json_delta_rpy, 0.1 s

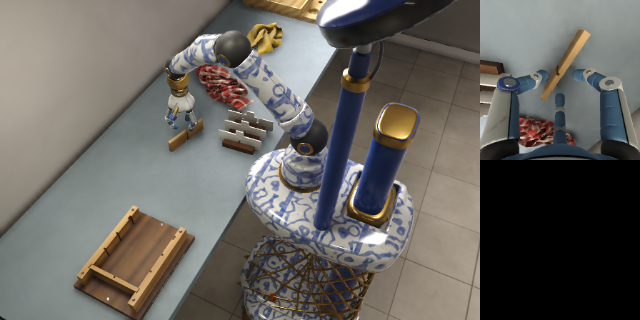R 537 -45 82, -1 0 -100, 96 -27 -1, 46, tips 0 -31 147, 28 16 146, -27 16 147. Base. Camera -184 900 1232, 30 -58 -76, -89 -46 -1

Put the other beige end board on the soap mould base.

{"arm": {"position": {"x": 0.9, "y": 0.1, "z": -11.8}, "grip": 0.17, "thumb": {"thumb_x": 0.0, "thumb_y": 4.3, "thumb_z": 0.1}, "index": {"index_x": -2.7, "index_y": -1.9, "index_z": 0.1}, "middle": {"middle_x": 3.2, "middle_y": -1.9, "middle_z": 0.1}}}
